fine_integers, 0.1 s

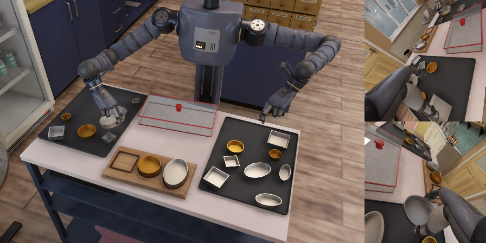R 569 -321 96, 0 0 -100, 51 86 0, 73, tips 15 3 125, 24 91 125, 6 91 125, -10 42 56, -22 41 51. L 449 346 150, 0 0 -100, -71 71 0, 96, tips 16 9 124, 24 -103 125, 6 -103 125, -10 -40 66, -21 -39 59. Base. Camera 1527 203 1039, -72 -16 -68, -23 97 2
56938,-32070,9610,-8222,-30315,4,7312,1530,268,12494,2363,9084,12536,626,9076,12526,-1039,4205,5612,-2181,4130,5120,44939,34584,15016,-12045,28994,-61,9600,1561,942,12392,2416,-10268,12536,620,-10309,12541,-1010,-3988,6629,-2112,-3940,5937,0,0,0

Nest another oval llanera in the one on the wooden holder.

56868,-32014,9596,-8226,-30324,6,5802,1451,2170,12399,2270,8094,12572,627,7985,12432,-1062,4213,5570,-2172,4209,5127,44882,34610,15014,-12037,28991,-63,9600,1558,946,12417,2410,-10263,12538,616,-10327,12539,-1016,-3978,6622,-2095,-3955,5904,2,0,1176
